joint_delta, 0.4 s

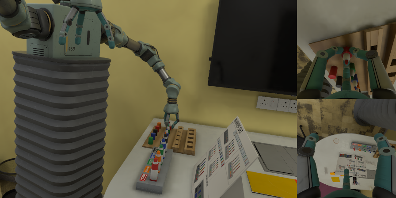R joints 113 52 -80 119 -114 135 112, 377 -241 517, 0 0 -100, 0 100 0, 142, tips 0 -82 147, 71 41 147, -71 41 147. L joints 24 77 -69 79 -109 52 24, 293 594 31, 0 0 -100, 81 59 0, 21, tips 0 17 146, 15 -9 146, -18 -11 146. Torso joints 487. Base. Camera 957 -818 534, -50 84 -21, 85 52 9

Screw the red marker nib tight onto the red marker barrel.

L504517502523495509508485t500490495i487508493m513508494 B500500500
